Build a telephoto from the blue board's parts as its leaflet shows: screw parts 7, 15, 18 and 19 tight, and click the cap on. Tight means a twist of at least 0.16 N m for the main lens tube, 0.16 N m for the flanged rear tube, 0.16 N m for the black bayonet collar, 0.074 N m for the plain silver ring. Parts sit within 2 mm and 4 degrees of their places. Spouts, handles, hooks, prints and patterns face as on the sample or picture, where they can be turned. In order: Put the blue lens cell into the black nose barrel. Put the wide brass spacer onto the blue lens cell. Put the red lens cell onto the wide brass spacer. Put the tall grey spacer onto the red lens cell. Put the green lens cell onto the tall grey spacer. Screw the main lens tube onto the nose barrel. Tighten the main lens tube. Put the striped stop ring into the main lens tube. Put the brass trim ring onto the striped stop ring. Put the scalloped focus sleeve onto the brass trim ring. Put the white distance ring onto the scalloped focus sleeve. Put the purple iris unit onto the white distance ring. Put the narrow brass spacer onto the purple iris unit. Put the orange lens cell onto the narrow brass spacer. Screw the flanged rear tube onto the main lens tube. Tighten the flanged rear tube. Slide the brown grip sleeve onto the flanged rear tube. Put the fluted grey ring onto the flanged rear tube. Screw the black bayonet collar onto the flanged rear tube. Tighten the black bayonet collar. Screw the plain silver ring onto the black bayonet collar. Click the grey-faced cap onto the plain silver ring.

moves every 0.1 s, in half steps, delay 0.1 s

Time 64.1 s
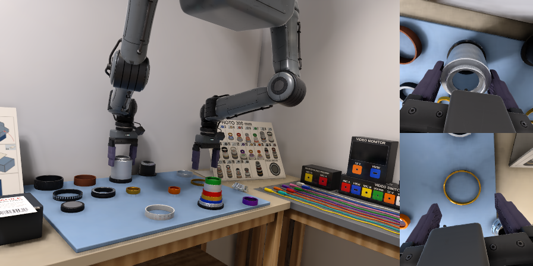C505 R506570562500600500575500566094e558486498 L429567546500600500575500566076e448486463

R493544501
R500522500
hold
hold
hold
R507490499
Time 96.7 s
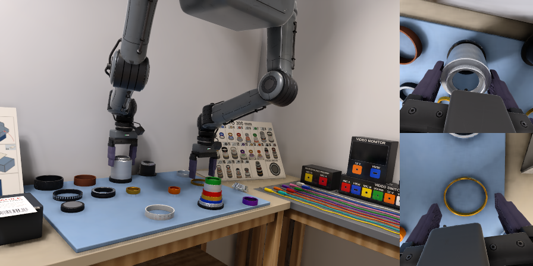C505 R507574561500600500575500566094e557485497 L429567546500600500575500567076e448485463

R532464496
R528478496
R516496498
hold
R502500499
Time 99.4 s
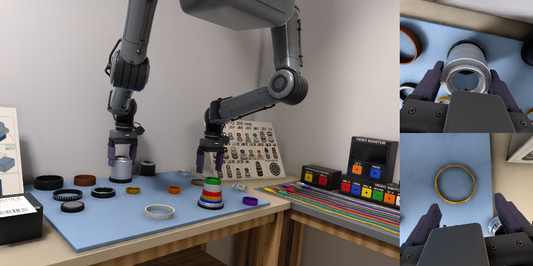C505 R513570560500600500574500567094e562484494 L429567546500600500575500567076e448485463

hold
hold
R498484501
R494468502
R484468502
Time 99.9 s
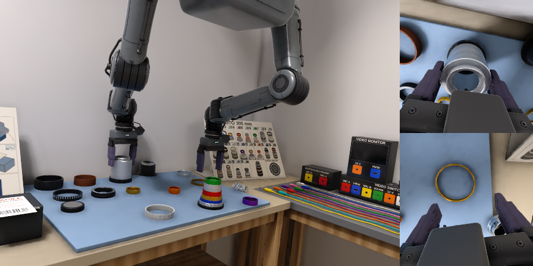C505 R512566561500600500574500567094e564484495 L429567546500600500575500566076e448485463

R472484504
R469524506
R472560506
R482560499
R493542501
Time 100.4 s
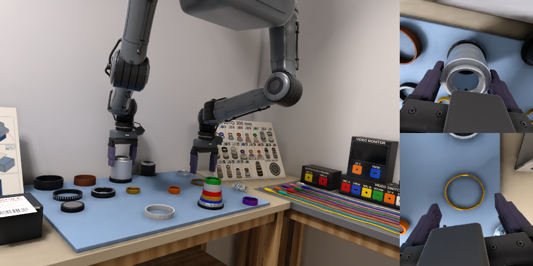C505 R505574561500600500574500567094e557486498 L429567546500600500575500567076e448485463

R500524500e478500494
hold
hold
hold
hold
R507490499
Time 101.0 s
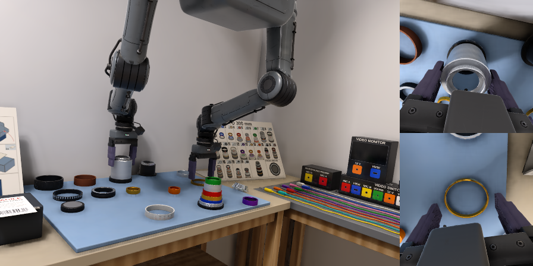C505 R505577561500600500574500567094e555486498 L429567546500600500575500566076e448486463

R516478498
R528468496
R532466496
R528478496
R516494498
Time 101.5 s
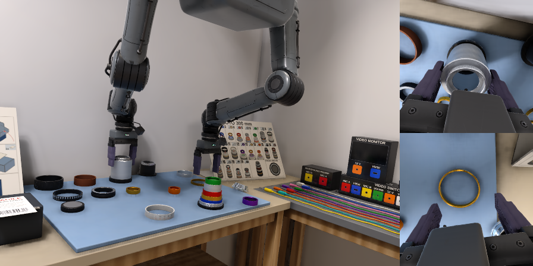C505 R511570561500600500574500567094e561484494 L429567546500600500575500567076e448486463

R507502499
R502502499
hold
hold
R497484500
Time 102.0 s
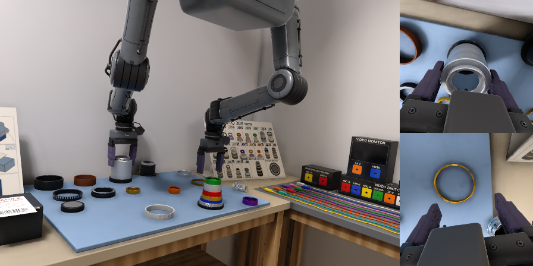C505 R513570560500600500574500567094e562484494 L429567546500600500575500566076e448486463

R493468501
R484468502
R474484505
R471524508
R474558505
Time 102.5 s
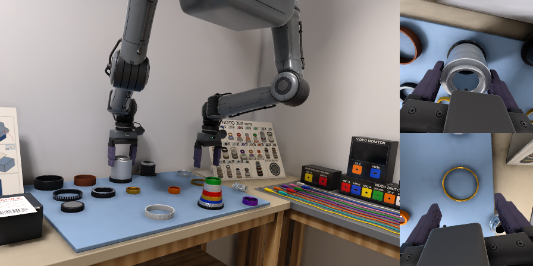C505 R508567562500600500574500567094e562485498 L429567546500600500575500566076e448486463

R482560499
R492544499
R500522500
R501508502
R500500500
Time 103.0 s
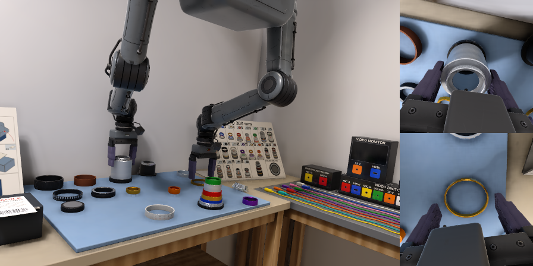C505 R505577562500600500574500567094e555486498 L429567546500600500575500567076e448486463

hold
R502498499
R507492499
R516480498
R528468496
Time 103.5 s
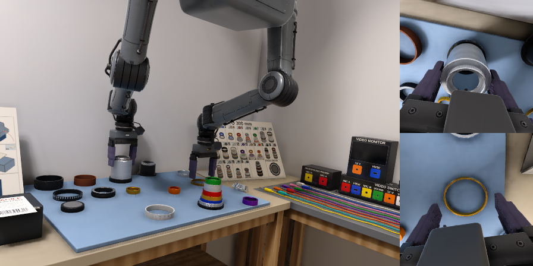C505 R507574561500600500574500567094e557485497 L429567546500600500575500566076e448486463

R533464497
R528478496
R516496498
R506502498
hold
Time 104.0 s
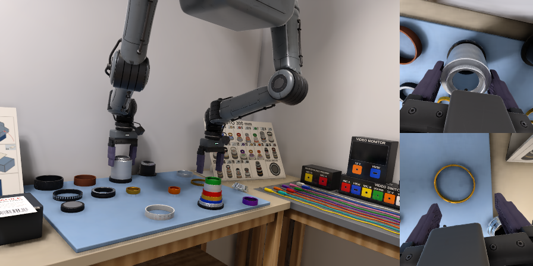C505 R513570560500600500574500567094e562484494 L429567546500600500575500567076e448486463

hold
hold
R497484500
R493468501
R484470505
R474484505
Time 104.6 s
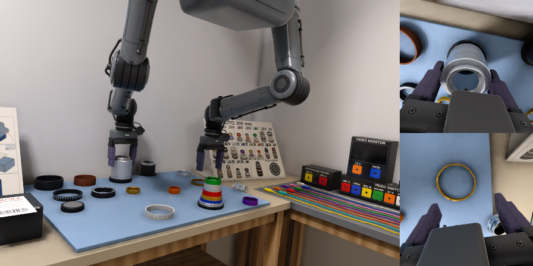C505 R512565560500600500574500567094e565484496 L429567546500600500575500567076e448486463

R469522506
R474558505
R480562500
R492544499
R500522500
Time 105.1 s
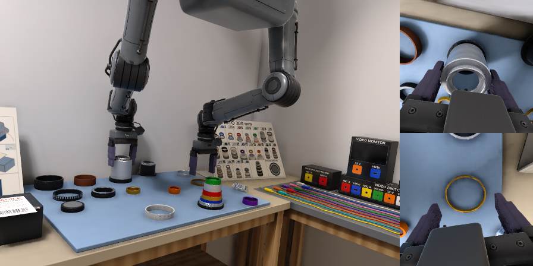C505 R505575562500600500574500567094e556486498 L429567546500600500575500566076e448486463

hold
hold
R500500500
R502498499
R507490499
R516480498
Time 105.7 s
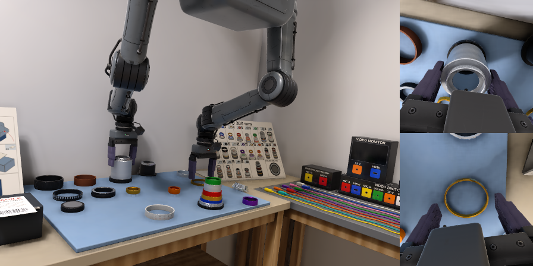C505 R506576561500600500574500567094e556486498 L429567546500600500575500566076e448486463

R526470498
R532466496
R528478496
R516494498
R507502499500502500500
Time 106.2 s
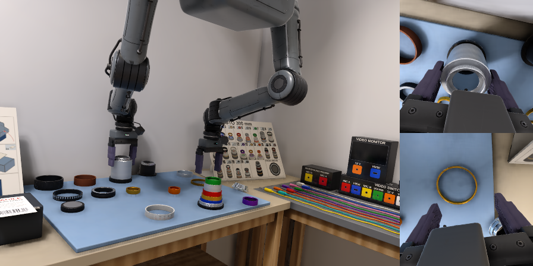C505 R512570561500600500574500567094e562484494 L429567546500600500575500567076e448486463

R502502499
hold
hold
R497484500
R494468499
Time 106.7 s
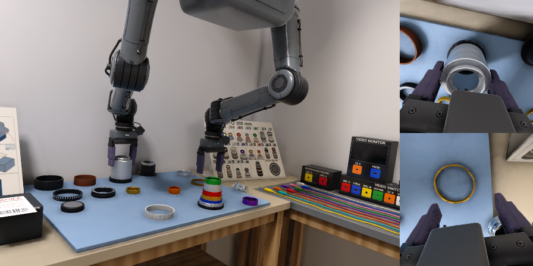C505 R513569560500600500575500566094e563484494 L429567546500600500575500566076e448486463

R485468504
R474484505
R468522507
R472558504e442506500
R482562499
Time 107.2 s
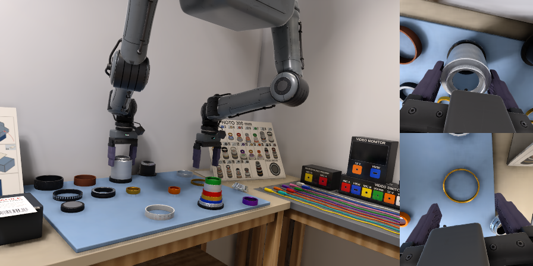C505 R507568562500600500575500566094e559486498 L429567546500600500575500567076e448486463

R492544499
R500522500
hold
R500500500
hold
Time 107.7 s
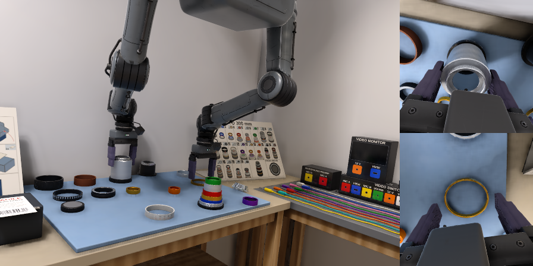C505 R505576561500600500575500566094e555486498 L429567546500600500575500566076e448486463

R501498502
R507490499
R516480498
R528470496
R533466497
R528478496
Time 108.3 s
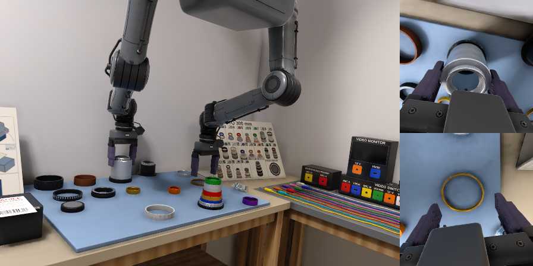C505 R510571561500600500575500566094e561484495 L429567546500600500575500567076e448486463

R516494498
R506502498
hold
hold
hold
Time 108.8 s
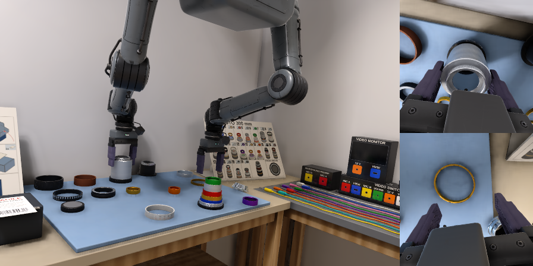C505 R513570560500600500575500566094e562484493 L429567546500600500575500567076e448486463

R498484501
R494468502
R482468503
R472484504
R469522506
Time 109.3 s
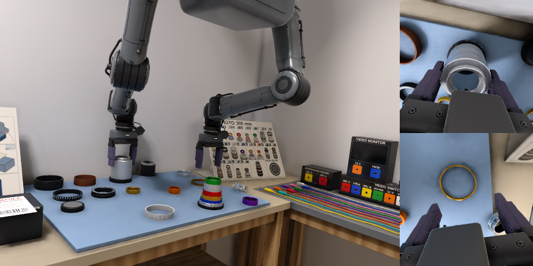C505 R509564561500600500575500566094e565485498 L429567546500600500575500566076e448486463

R474558505
R482562499
R492544499
R498522501
R501506502
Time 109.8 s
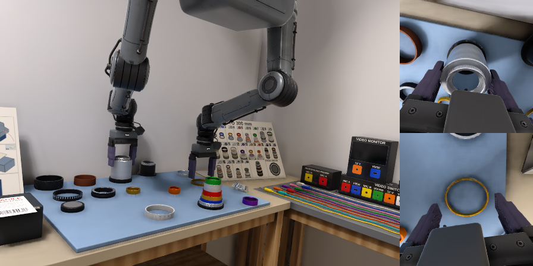C505 R505576562500600500575500566094e555486498 L429567546500600500575500566076e448486463

hold
hold
hold
R507490499
R516480498
R528470496
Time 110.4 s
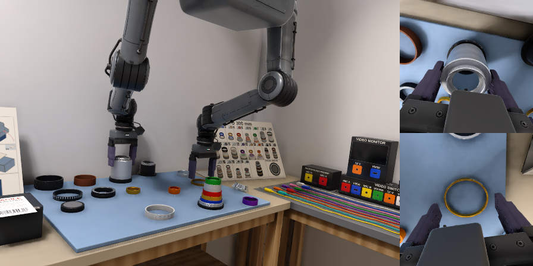C505 R506575561500600500575500566094e557485497 L429567546500600500575500566076e448486463

R532464496
R528478496
R516496498
R506502498
hold
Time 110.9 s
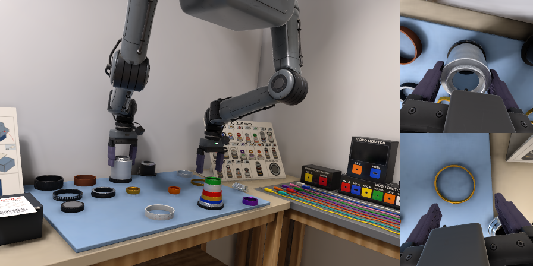C505 R513570560500600500575500566094e562484494 L429567546500600500575500567076e448486463

hold
hold
R498484501
R494468502
R484468502
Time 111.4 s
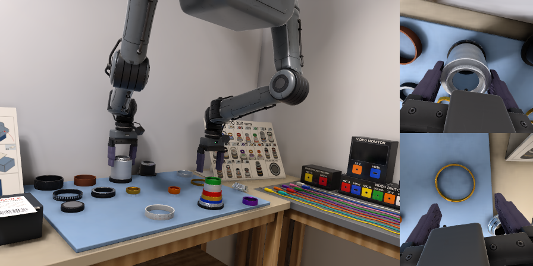C505 R512566561500600500575500566094e564484495 L429567546500600500575500566076e448485463

R472484504
R469522506
R474558505
R483562501
R493544501
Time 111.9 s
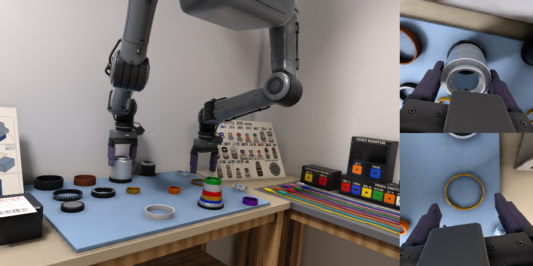C505 R506574561500600500575500566094e557486498 L429567546500600500575500566076e448486463

R498522501
R500506500
hold
hold
R507490499
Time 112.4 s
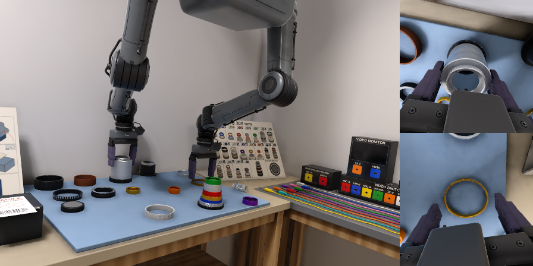C505 R505577562500600500575500566094e556486498 L429567546500600500575500567076e448486463

R516480498
R528468496
R532464496
R528478496
R516496498
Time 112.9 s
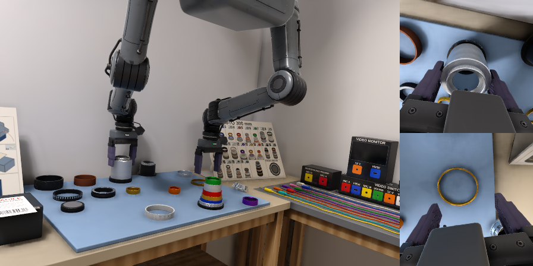C505 R512569561500600500575500566094e562484494 L429567546500600500575500567076e448485463

R506502498
hold
hold
hold
R498484501
R494468502
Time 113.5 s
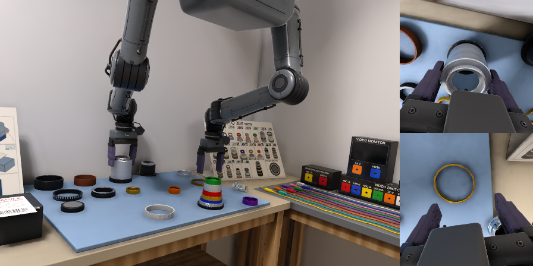C505 R513569560500600500575500566094e563484494 L429567546500600500575500566076e448486463

R482468503
R472484504
R469524506e466508511
R474560505e440506498
R482560499
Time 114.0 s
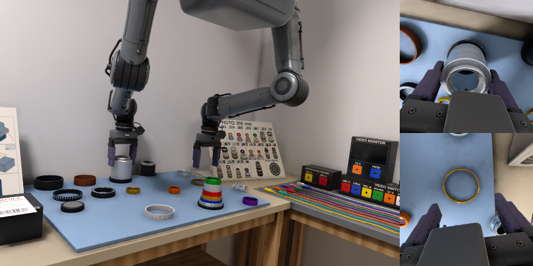C505 R507569562500600500575500566094e559485498 L429567546500600500575500566076e448485463

R494544499
R500522500
R500506500
R500500500
hold
R502498499
R507490499
